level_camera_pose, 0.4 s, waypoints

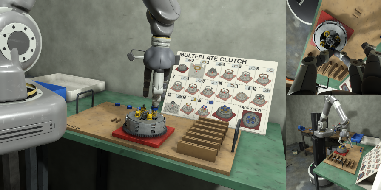R 59 228 822, 0 100 0, -1 0 100, 0, tips 0 -13 176, 30 95 176, 0 9 178, -30 97 175. Camera 360, 2 25 97, 100 -7 0
R515557455500600500499500600000t500500500i500500500m500500500r500500500

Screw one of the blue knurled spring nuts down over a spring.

R515558455500600500577500564000t500509496i500499501m500485493r500498501
